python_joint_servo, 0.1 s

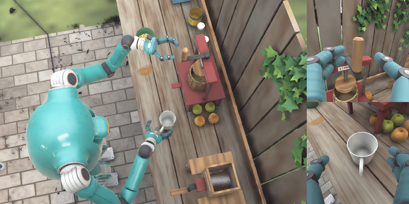R joints 33 31 -37 114 38 -55 93, 462 8 148, 47 65 -60, 81 -59 0, 114, tips 0 -66 146, 12 66 147, -12 66 147. L joints 44 28 22 119 -129 63 -97, 581 264 538, 90 -43 9, -43 -90 1, 57, tips 0 41 146, 12 -33 147, -12 -33 147. Torso joints 473. Camera 340 -515 2024, 6 34 -94, 98 -20 -1
right.servo_j([0.583, 0.548, -0.653, 1.998, 0.661, -0.958, 1.626])
right.gripper.move(0.114)
right.move_thumb(0.000, -0.066, 0.146)
right.move_index(0.012, 0.066, 0.147)
right.move_middle(-0.012, 0.066, 0.147)
left.servo_j([0.772, 0.481, 0.390, 2.075, -2.247, 1.107, -1.701])
left.gripper.move(0.057)
left.move_thumb(0.000, 0.041, 0.146)
left.move_index(0.012, -0.033, 0.147)
left.move_middle(-0.012, -0.033, 0.147)
torso.move(0.473)

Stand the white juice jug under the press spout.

right.servo_j([0.578, 0.513, -0.663, 1.947, 0.626, -0.941, 1.631])
right.gripper.move(0.108)
right.move_thumb(0.000, -0.063, 0.147)
right.move_index(0.012, 0.064, 0.148)
right.move_middle(-0.012, 0.064, 0.148)
left.gripper.move(0.045)
left.move_thumb(0.000, 0.034, 0.146)
left.move_index(0.012, -0.028, 0.146)
left.move_middle(-0.012, -0.029, 0.146)
